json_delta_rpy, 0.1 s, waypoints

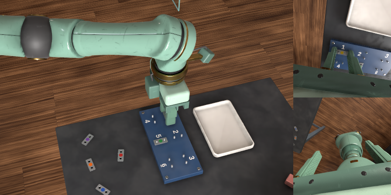R 410 35 276, 0 0 -100, 0 -100 0, 110. L 507 526 24, 1 0 -100, 70 -71 1, 28. Camera 725 44 695, -32 57 -76, 88 48 -1

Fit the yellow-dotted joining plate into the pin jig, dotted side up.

{"right": {"position": {"x": 0.1, "y": 0.8, "z": -0.1}}, "left": {"position": {"x": -0.2, "y": 0.7, "z": 0.0}, "rotation": {"roll": -0.2, "pitch": 0.3, "yaw": 0.3}, "grip": 0.21}}
